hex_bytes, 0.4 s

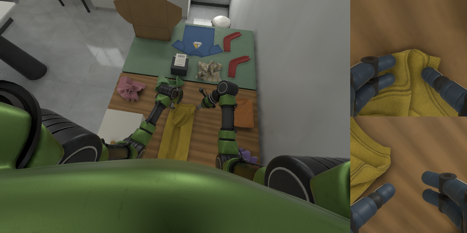R 174 774 387, -7 93 37, 76 -19 62, 30, tips 0 -24 146, 12 23 147, -12 23 147. L 2 852 416, -5 100 -4, 72 6 69, 29, tips 0 23 145, 12 -23 147, -12 -23 146. Base. Camera 871, 0 93 36, 100 0 0

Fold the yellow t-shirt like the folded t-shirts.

800800800800800800C1B8008008008008008008008008007FD7D380E800800800DA98007AB80780085A80780084780C800800800
